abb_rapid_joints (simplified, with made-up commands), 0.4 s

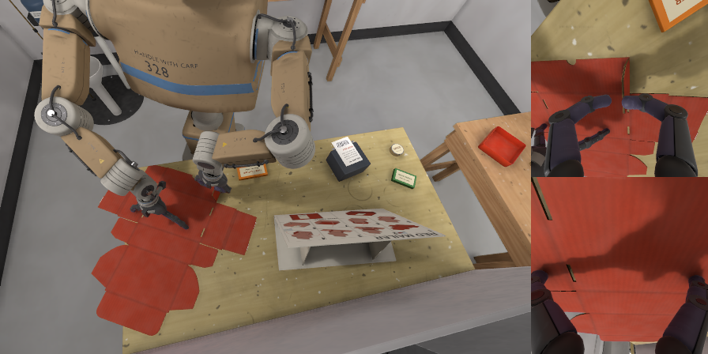R joints 71 -3 -99 59 -68 -24 67, 439 -70 -4, 21 -2 -98, 14 99 1, 126, tips 0 -102 126, 0 103 128. L joints 91 14 -114 109 -59 -6 83, 309 105 67, -2 -13 -99, 15 98 -13, 13, tips 0 11 125, 0 -19 131. Torso joints 546. Base. Camera 595 297 889, -40 -2 -91, -16 99 5
T_ROB_R: MoveAbsJ [70.8,-2.8,-98.6,58.5,-67.8,-24.4,67.1], v10, fine, tool0;
T_ROB_R: g_MoveTo 126.1;
T_ROB_R: Set_thumb [0.0,-102.0,125.9];
T_ROB_R: Set_index [0.0,102.5,128.3];
T_ROB_L: MoveAbsJ [91.4,14.2,-114.4,108.6,-59.0,-6.2,83.3], v10, fine, tool0;
T_ROB_L: g_MoveTo 13.3;
T_ROB_L: Set_thumb [0.0,11.2,125.0];
T_ROB_L: Set_index [0.0,-18.7,130.8];
Set_torso [546.2];
Set_base [0.0,0.0,0.0];

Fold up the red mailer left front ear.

T_ROB_R: MoveAbsJ [69.4,-2.6,-99.5,57.6,-65.9,-24.4,66.1], v20, fine, tool0;
T_ROB_R: Set_thumb [0.0,-98.0,127.9];
T_ROB_R: Set_index [0.0,95.0,132.9];
T_ROB_L: MoveAbsJ [85.6,4.0,-116.2,98.3,-56.4,-8.1,83.6], v200, fine, tool0;
T_ROB_L: g_MoveTo 20.2;
T_ROB_L: Set_thumb [0.0,18.6,130.6];
T_ROB_L: Set_index [0.0,-19.1,130.1];
